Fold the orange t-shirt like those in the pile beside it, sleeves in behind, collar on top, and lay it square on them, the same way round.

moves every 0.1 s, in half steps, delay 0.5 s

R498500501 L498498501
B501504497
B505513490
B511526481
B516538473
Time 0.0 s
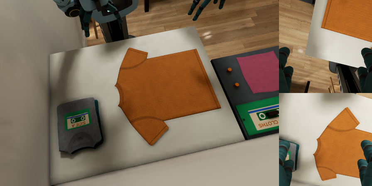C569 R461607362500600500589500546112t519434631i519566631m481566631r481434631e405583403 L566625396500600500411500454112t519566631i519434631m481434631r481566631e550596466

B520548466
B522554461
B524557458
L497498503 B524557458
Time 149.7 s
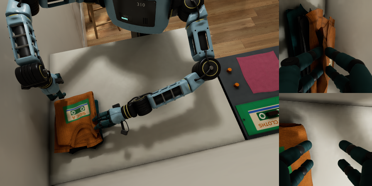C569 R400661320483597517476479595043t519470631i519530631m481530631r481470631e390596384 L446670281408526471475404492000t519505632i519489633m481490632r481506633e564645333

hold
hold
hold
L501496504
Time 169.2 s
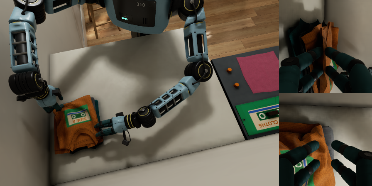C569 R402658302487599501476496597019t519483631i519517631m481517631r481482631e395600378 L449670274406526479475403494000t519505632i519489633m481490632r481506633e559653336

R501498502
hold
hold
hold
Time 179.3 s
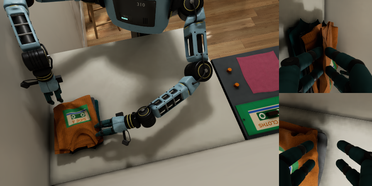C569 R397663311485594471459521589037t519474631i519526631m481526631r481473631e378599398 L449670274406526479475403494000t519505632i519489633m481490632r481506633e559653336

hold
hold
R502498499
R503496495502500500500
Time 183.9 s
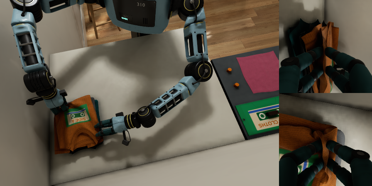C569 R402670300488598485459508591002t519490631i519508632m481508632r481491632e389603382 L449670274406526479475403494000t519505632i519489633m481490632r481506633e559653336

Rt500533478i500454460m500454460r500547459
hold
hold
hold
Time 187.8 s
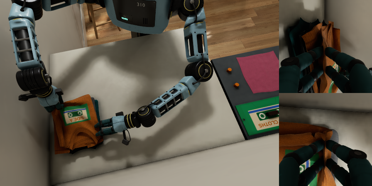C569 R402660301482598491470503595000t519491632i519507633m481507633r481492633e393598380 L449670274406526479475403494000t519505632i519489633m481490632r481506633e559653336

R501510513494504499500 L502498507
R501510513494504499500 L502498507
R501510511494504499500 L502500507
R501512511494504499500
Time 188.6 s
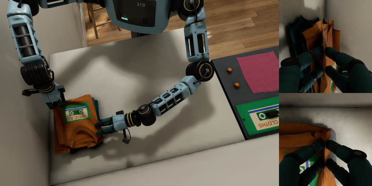C569 R402663304484598485475511596000t519491632i519507633m481507633r481492633e388598385 L449670276406526479475403494000t519505632i519489633m481490632r481506633e560653336

R500510508496504499500 L503498505
R500508506
R501506504498502500500
hold
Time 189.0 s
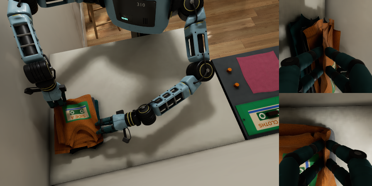C569 R402666306485597482477514596000t519491632i519507633m481507633r481492633e386598387 L449670276406526479475403494000t519505632i519489633m481490632r481506633e561653336

hold
hold
hold
hold
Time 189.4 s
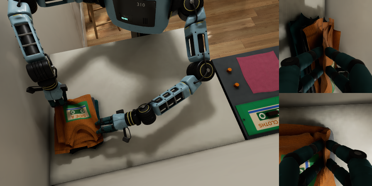C569 R401668306485597480478516596000t519491632i519507633m481507633r481492633e385599388 L449670277406526479475403494000t519505632i519489633m481490632r481506633e561653336

R500500506
R498500508
R497502512
R495502513502500500500
R495504513
R497504512504500499500
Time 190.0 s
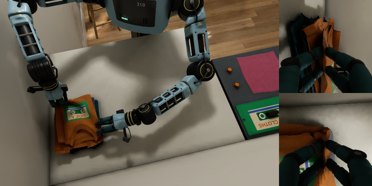C569 R402668307485597480479517596000t519491632i519507633m481507633r481492633e384599389 L449670277406526479475403494000t519505632i519489633m481490632r481506633e561653336

R498506510504500499500
R498506508506500500500 L501498502
R499506506506500500500
R499504506508500502500
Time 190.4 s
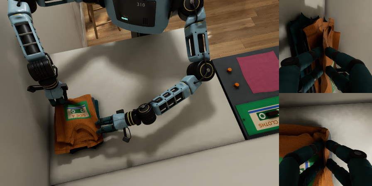C569 R401669308485597480479517596000t519491632i519507633m481507633r481492633e384599390 L449670277406526479475403494000t519505632i519489633m481490632r481506633e561653336

R499504504506500501500
hold
hold
R500500502502500500500
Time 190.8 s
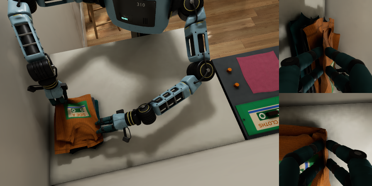C569 R400670309486597483479514597000t519491632i519507633m481507633r481492633e383599390 L449670277406526479475403494000t519505632i519489633m481490632r481506633e561653336

hold
hold
R501498502
hold
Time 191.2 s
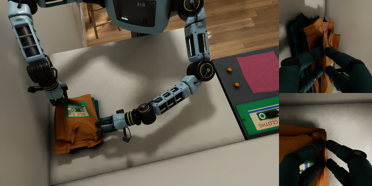C569 R400671310485598485479511597000t519491632i519507633m481507633r481492633e384600389 L449670277406526479475403494000t519505632i519489633m481490632r481506633e561653336

Rm500455460r500546461
Rt500527482i500460468m500460467r500542467
Rt500508493i500483488m500484487r500518487
Rt500486499i500513498m500513498r500488497
Rt500480500i500523499m500523499r500479498
Rt500478501i500527500m500526500r500475499 L502498500
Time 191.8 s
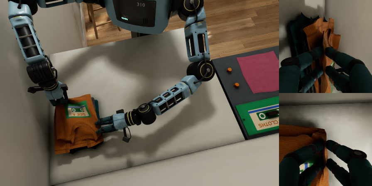C569 R400671310485598486478510597000t519491632i519507633m481507633r481492633e384600388 L449670277406526479475403494000t519505632i519489633m481490632r481506633e561653336

Rt500489500i500516500m500516500r500484500
Rt500497500i500506500m500506500r500494500 L500498500
R501498502502500500500
Rt500501500i500498500m500498500r500502500 L500498498
Rt500505499i500492499m500492499r500507499
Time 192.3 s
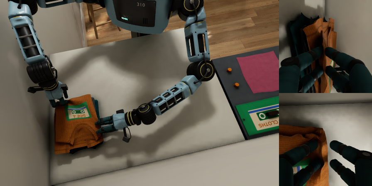C569 R400671310485598486479510597027t519476631i519520631m481520631r481480631e384600388 L449670277406526479475403494000t519505632i519489633m481490632r481506633e561653336

R502500500t500508498i500487497m500487497r500512497
Rt500506499i500491498m500490498r500509498 L502498500
Ri500495499m500495499r500505500 L500498500
Rt500494502i500509502m500509502r500492502 L500498498
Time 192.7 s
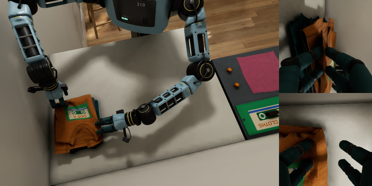C569 R400670310485598487479510597044t519470631i519530631m481531631r481470631e384600388 L449670277406526479475403494000t519505632i519489633m481490632r481506633e561653336

R500498500502500500500i500510502
Rt500495501r500492501
R502498499504500501500 L502498499
R502498499m500502500
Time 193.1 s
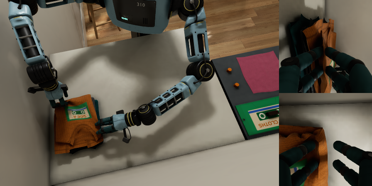C569 R400671310485598487479509597027t519477630i519520629m481520629r481479629e385600388 L449670276406526479475403494000t519505632i519489633m481490632r481506633e561653336

R500498498504500501500
R500498498504500499500 L500500500
R501500496504500499500 L500498500
R501500496 L500498498
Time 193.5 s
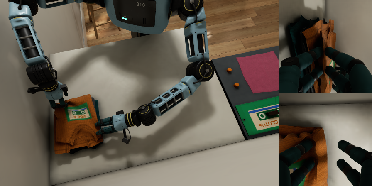C569 R400671309485598488479509597041t519471631i519528631m481528631r481472631e385600387 L449670276406526479475403494000t519505632i519489633m481490632r481506633e560653336

R501500496504500501500
R501498496
R501498496
R500498498502500500500
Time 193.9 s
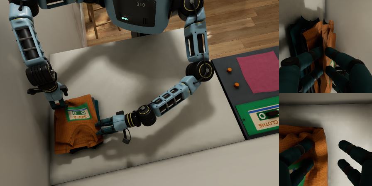C569 R400670309485598490479506597042t519471631i519529631m481530631r481471631e386600386 L449670275406526479475403494000t519505632i519489633m481490632r481506633e560653336

hold
hold
hold
hold
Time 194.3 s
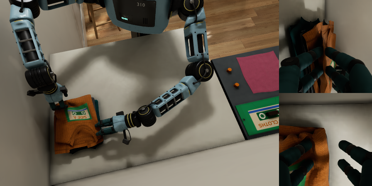C569 R400671308485599492479504598042t519471631i519529631m481530631r481471631e387601385 L449670275406526479475403494000t519505632i519489633m481490632r481506633e560653336

R500494500t500509500i500492500m500491500r500508500
R500488500t500506499i500491498m500491498r500508499
R502482500498500500500t500518494i500473490m500472490r500527491
R501476502t500528487i500459478m500459477r500541478
R501468502496500499500t500528486i500461476m500461476r500539476
R502464500t500518492i500477486m500475485r500525484
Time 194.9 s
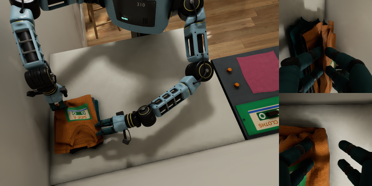C569 R400671308485599493479504598042t519471631i519529631m481530631r481471631e388601384 L449670275406526479475403494000t519505632i519489633m481490632r481506633e560653336

R502464499496500499500t500490506i500517509m500513507r500487507
R503466497494500499500
R501472494490500498500t500491504i500515507
R502478490488500497500
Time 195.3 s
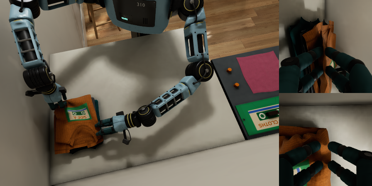C569 R400668307485599492479504598000t519491626i519504623m481505624r481494624e388600384 L449670275406526479475403494000t519505632i519489633m481490632r481506633e560653336

R502486490488500497500
R504492493
hold
hold
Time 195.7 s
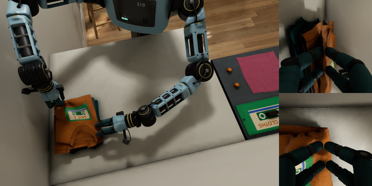C569 R400663307485598490479506597008t519486630i519510628m481511629r481489629e387598385 L449670275406526479475403494000t519505632i519489633m481490632r481506633e560653336

hold
R503496497498500500500
R502496490496500499500
R504492483492500498500
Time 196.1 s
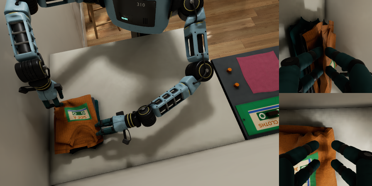C569 R401660305487598485479512597019t519482631i519517631m481517631r481482631e386598387 L449670275406526479475403494000t519505632i519489633m481490632r481506633e560653336

R506492475490500498500
R508490467486500499500
R510490459484500498500
R512490453482500498500
R512492450481500495500
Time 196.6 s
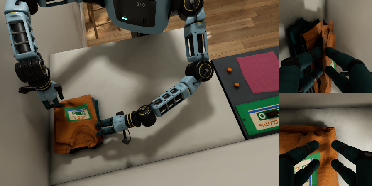C569 R401660304487598483479514597019t519482631i519517631m481517631r481482631e387598387 L449670275406526479475403494000t519505632i519489633m481490632r481506633e560653336

R513492448481500495500
R513494448481500495500
R513496448478500497500
R513498448478500497500
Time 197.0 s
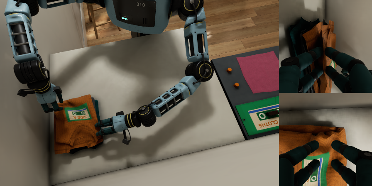C569 R402659299488597477479520596019t519482631i519517631m481517631r481482631e388598385 L449670275406526479475403494000t519505632i519489633m481490632r481506633e560653336

R513500448478500497500
R513502448479500495500
R511506447479500495500
R511510447479500495500
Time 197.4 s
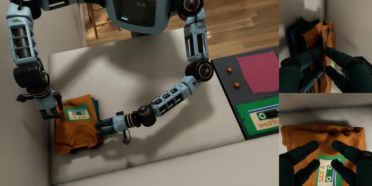C569 R404658290491594468480530593019t519482631i519517631m481517631r481482631e390600382 L449670275406526479475403494000t519505632i519489633m481490632r481506633e560653336

R511512449480500497500
R512514451480500497500
R511512457482500498500
R509512463484500496500
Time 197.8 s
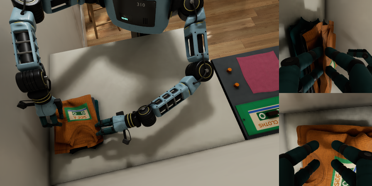C569 R406658281492590458480540589019t519482631i519517631m481517631r481482631e392602379 L449670275406526479475403494000t519505632i519489633m481490632r481506633e560653336

R507510473488500497500
R505508481490500498500
R503504488
hold
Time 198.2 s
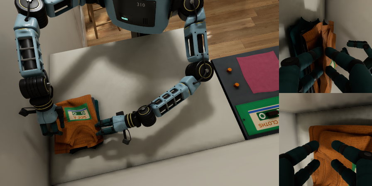C569 R408660272495585448482550585019t519482631i519517631m481517631r481482631e395605376 L449670275406526479475403494000t519505632i519489633m481490632r481506633e560653336

hold
hold
hold
R501502504
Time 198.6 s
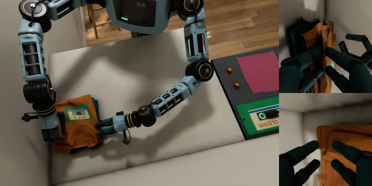C569 R409662267496582443483556581019t519482631i519517631m481517631r481482631e397608374 L449670275406526479475403494000t519505632i519489633m481490632r481506633e560653336

R501504504
R501508502
R501512502
R500516500
R500518500
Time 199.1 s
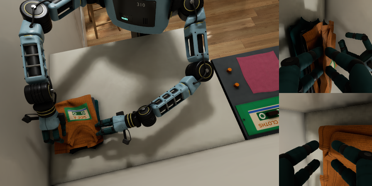C569 R409662266496581441483557580019t519482631i519517631m481517631r481482631e397608373 L449670275406526479475403494000t519505632i519489633m481490632r481506633e560653336

R500518500
R502516500
R502514500
R500512500
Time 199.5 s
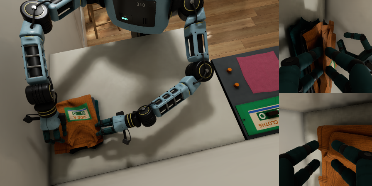C569 R409663266496581441483557580019t519482631i519517631m481517631r481482631e397609373 L449670275406526479475403494000t519505632i519489633m481490632r481506633e560653336

R500508500
R500506498
R503504497
R503502495
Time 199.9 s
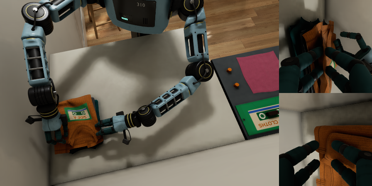C569 R409666265496581441483557580019t519482631i519517631m481517631r481482631e397610373 L449670275406526479475403494000t519505632i519489633m481490632r481506633e560653336

R504500493
R502500492
R504500493
R502500492
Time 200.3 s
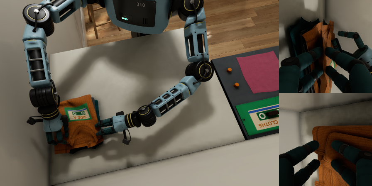C569 R409668265496581441483557580019t519482631i519517631m481517631r481482631e398611372 L449670275406526479475403494000t519505632i519489633m481490632r481506633e560653336

R502500490498500501500 L500498500
R502498490
R504498491 L500498500
R502498490498500500500 L500498500
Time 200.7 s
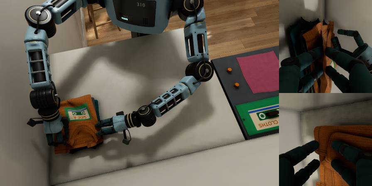C569 R409669263496581441483557580019t519482631i519517631m481517631r481482631e399612371 L449670275406526479475403494000t519505632i519489633m481490632r481506633e560653336

R502498490 L500498500
R502500490
R504498493498500500500 L500500498
R501498494
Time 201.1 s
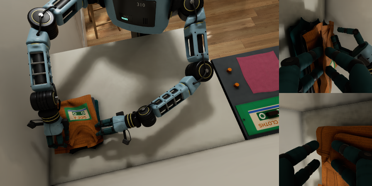C569 R410669261496581441482558580019t519482631i519517631m481517631r481482631e401613370 L449670274406526479475403494000t519505632i519489633m481490632r481506633e560653336

R503498497
R503498497
L500498502
hold
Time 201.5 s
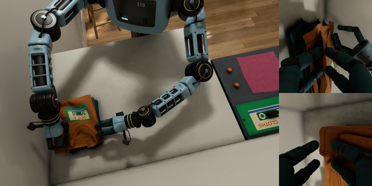C569 R410669259496580441483558580019t519482631i519517631m481517631r481482631e404615368 L449670274406526479475403494000t519505632i519489633m481490632r481506633e559653336

hold
hold
hold
hold
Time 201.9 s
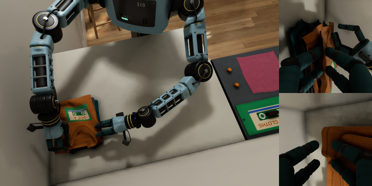C569 R410669258496580440483559579019t519482631i519517631m481517631r481482631e405616367 L449670274406526479475403494000t519505632i519489633m481490632r481506633e559653336

R499498506
hold
hold
R501498504
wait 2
R501496504
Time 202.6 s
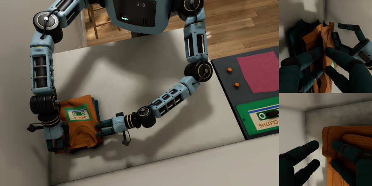C569 R410669258496580440483559579019t519482631i519517631m481517631r481482631e406616367 L449670274406526479475403494000t519505632i519489633m481490632r481506633e559653336

R501494504
R501492504
R500488506
R500486506502500500500
R500486508
R500486510502498499500
R499490512
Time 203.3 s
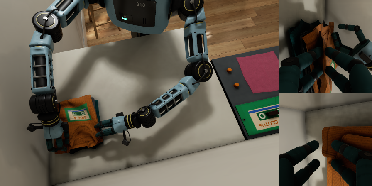C569 R410668258496580440483559579019t519482631i519517631m481517631r481482631e405615367 L449670274406526479475403494000t519505632i519489633m481490632r481506633e559653336

R497492514502498499500
R498496516
R498498518504500501500
R497498522504500501500
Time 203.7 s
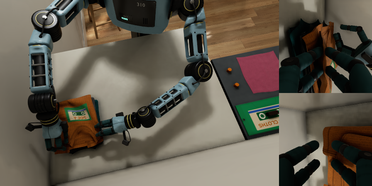C569 R410667259496580441482558580019t519482631i519517631m481517631r481482631e405615368 L449670274406526479475403494000t519505632i519489633m481490632r481506633e559653336

R496498524504500501500
R496498524
R497500520504500499500
R498500516
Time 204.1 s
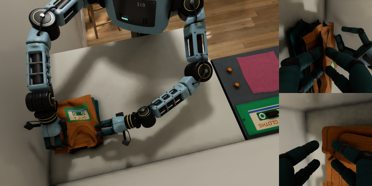C569 R410666260497581442482557580019t519482631i519517631m481517631r481482631e403613369 L449670274406526479475403494000t519505632i519489633m481490632r481506633e559653336

R497502512
R500506510502500500500
R500510508
R500512506502498500500
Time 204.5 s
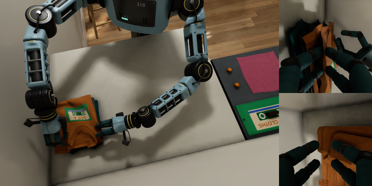C569 R409666263497582443482556581019t519482631i519517631m481517631r481482631e400612370 L449670274406526479475403494000t519505632i519489633m481490632r481506633e559653336

R501514504
R501514504
R501514504
R501512504502500500500
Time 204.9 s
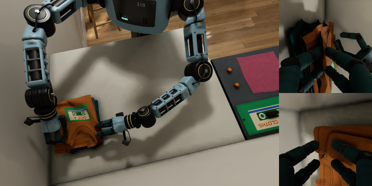C569 R409666265497583444482554582019t519482631i519517631m481517631r481482631e399612371 L449670274406526479475403494000t519505632i519489633m481490632r481506633e559653336

R499508504
R501506502
hold
R502500500498500500500
